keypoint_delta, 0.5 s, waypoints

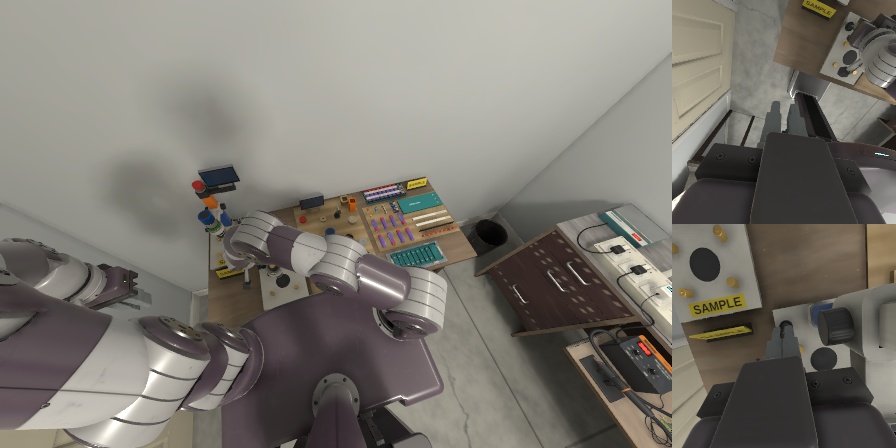R -308 827 338, -7 93 36, 96 -3 27, 4. L -435 516 110, 0 100 1, 91 0 41, 13. Base. Camera 932, 0 86 52, 100 0 0

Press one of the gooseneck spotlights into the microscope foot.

R502513499502499500494500498 L500500499 B500500500
